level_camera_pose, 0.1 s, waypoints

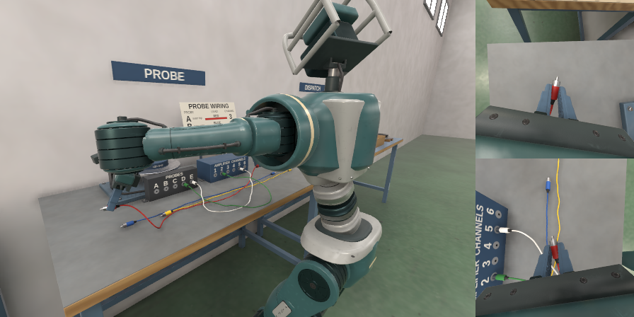R 109 322 1108, 20 92 34, 86 0 -51, 14. L -381 317 621, -40 90 -19, -45 -1 89, 14. Base. Camera 436, 0 26 97, 100 -1 0
R527580527520592534586500449014 L405579405460590481455499589014 B500500500

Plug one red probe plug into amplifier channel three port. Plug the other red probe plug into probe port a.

R522573527512592538595500470000 L412574417457590491476499597000
